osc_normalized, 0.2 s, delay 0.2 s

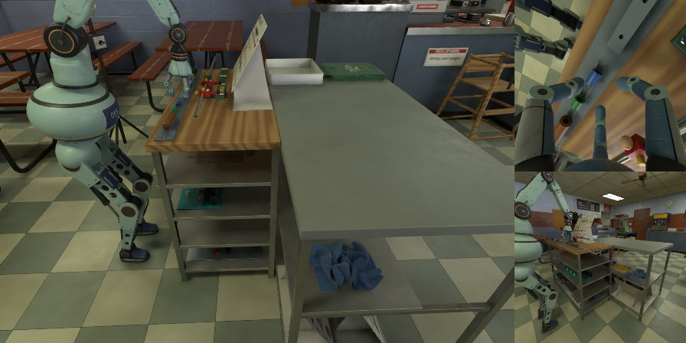R 359 61 886, -11 0 -99, 99 3 -11, 55, tips 0 -35 147, 31 18 147, -30 18 147. Base. Camera 645 -1222 1332, 3 83 -56, 100 -4 0

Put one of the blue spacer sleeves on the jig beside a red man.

[0.000, 0.000, 0.000, -0.005, 0.000, -0.003, 0.23, 0.000, 0.000, 0.000, 0.000, 0.000, 0.000, 0.000, 0.000, 0.000, 0.000, 0.000, 0.000]
